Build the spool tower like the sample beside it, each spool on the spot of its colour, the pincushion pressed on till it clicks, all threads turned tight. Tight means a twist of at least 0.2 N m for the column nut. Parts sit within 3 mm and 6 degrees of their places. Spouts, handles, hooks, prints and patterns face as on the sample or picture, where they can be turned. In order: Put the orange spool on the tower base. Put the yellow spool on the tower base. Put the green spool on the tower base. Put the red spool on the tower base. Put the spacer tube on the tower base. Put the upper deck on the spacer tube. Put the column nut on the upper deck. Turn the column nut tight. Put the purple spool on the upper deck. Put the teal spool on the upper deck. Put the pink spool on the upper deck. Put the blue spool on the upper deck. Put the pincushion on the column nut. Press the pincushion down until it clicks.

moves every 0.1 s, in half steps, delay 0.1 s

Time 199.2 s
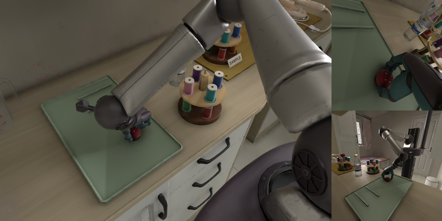C547 R476653368500600500530500595041t515519624i524575625m506575625r490541562l479539556e536550369

R509450503500502500500t501515498m500493499r500500497l500500498
R520418510500508500500t501516497i499491499l500500498e538446495
R539394521500516500500t501517497m500492499r500501497l500501498e558434492
R558384532500526500500
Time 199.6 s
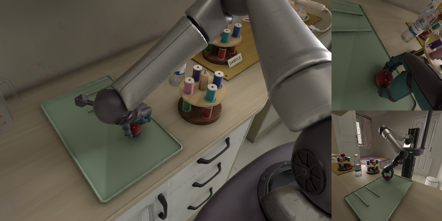C547 R477647369500600500531500595040t515519624i524575625m506574625r490540559l479539554e538545368

R578386542500534500500
R593394549500542500500i499491498m500492497r499501499l500501499
R603406555500546500500e595436473
R610416560500550500500e595446469
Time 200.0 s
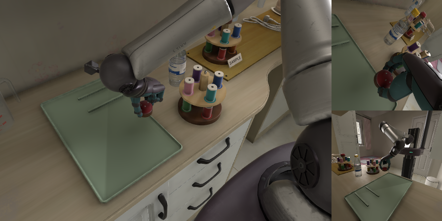C547 R488629375500600500547500589040t515519624i524574625m507574625r490542557l479541552e551532366

R614426561500550500500t501518496r500501499l500501499e591454468
R614432561500552500500e583458465
R614438561500552500500e577464465
R614444561501552498500e570470466
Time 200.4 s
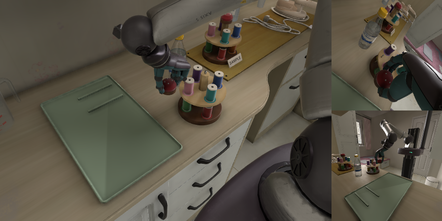C547 R505617385499600500569500572040t515519624i524574625m507574625r490543556l478542551e566524360

R612454561501550498500e562480470
R606466559500548500500
R591486549500540500500
R566506535500530500500
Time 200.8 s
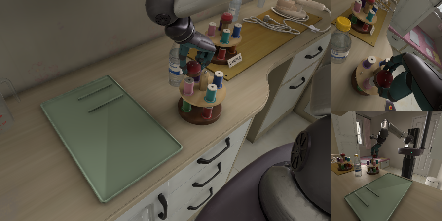C547 R523609395500600500587500550040t515519624i524574625m507574625r490543556l478542551e577520355

R538516518
R517514506
hold
R503502499
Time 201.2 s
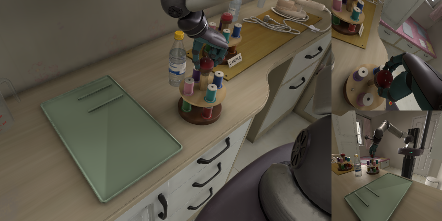C547 R532610399500600500592500538040t515519624i524574625m507574625r490543556l478542551e580521355

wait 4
R499498497
hold
hold
R500502496500502500500
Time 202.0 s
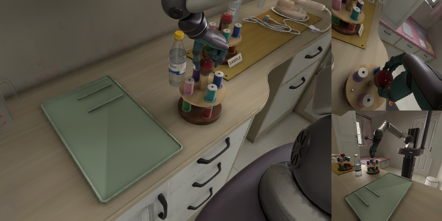C547 R532611399500600500592500538040t515519624i524574625m507574625r490543556l478542551e580521355

R500508496500504500500
R500512496
R501516496
R501518498
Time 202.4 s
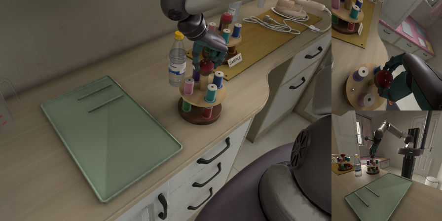C547 R532612399500600500593500537040t515519624i524574625m507574625r490543556l478542551e580522355

R501518498
R501514498
hold
hold
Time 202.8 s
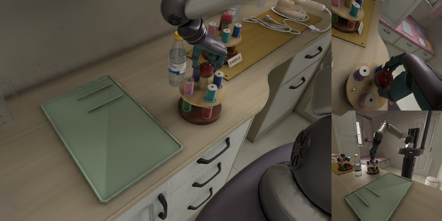C547 R532615399500600500593500537040t515519624i524574625m507574625r490543556l478542551e580523356

Rt503517497
hold
hold
R501498498
hold
